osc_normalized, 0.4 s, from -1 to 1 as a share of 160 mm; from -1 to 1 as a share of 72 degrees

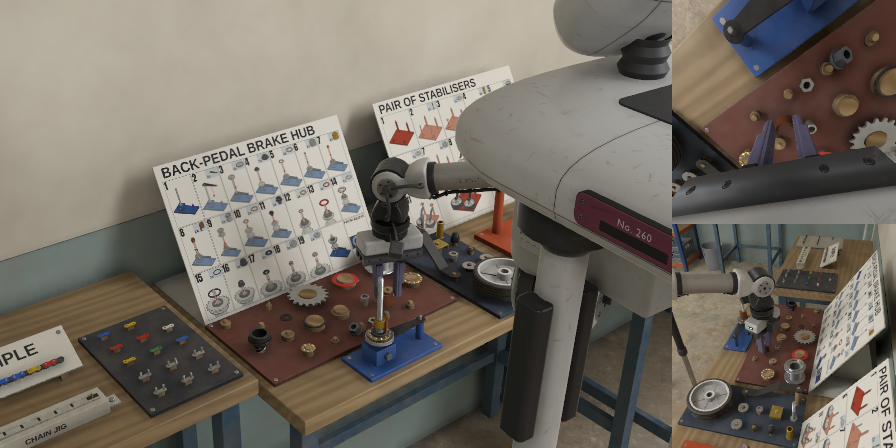R 724 -94 38, 0 0 -100, 27 96 0, 25. Camera -442 791 948, 74 -49 -47, -55 -84 1

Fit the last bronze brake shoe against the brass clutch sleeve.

[-0.185, 0.178, 0.377, 0.001, -0.001, -0.237, 0.64]
